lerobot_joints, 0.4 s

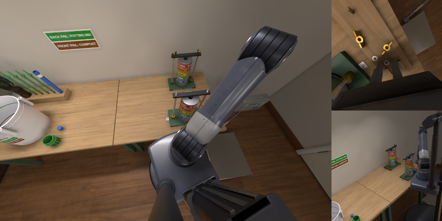R joints 66 47 108 0 25 -34, 208 -327 832, 0 0 -100, -53 -85 0, 25. Torso joints 547. Base. Head -23 61. Camera 1 127 1555, 45 -19 -87, -38 -92 0
{"j1.pos": 65.7, "j2.pos": 46.9, "j3.pos": 108.4, "j4.pos": 0.5, "j5.pos": 24.9, "j6.pos": -34.0, "grip.pos": 23, "t1.pos": 547.3, "forward.pos": 0.0, "left.pos": 0.0, "turn_left.pos": 0.0, "pan.pos": -22.6, "tilt.pos": 60.7}

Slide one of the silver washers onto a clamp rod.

{"j1.pos": 65.6, "j2.pos": 48.1, "j3.pos": 108.1, "j4.pos": 0.5, "j5.pos": 23.8, "j6.pos": -33.9, "grip.pos": 23, "t1.pos": 547.3, "forward.pos": 0.0, "left.pos": -0.1, "turn_left.pos": 0.0, "pan.pos": -22.6, "tilt.pos": 60.7}
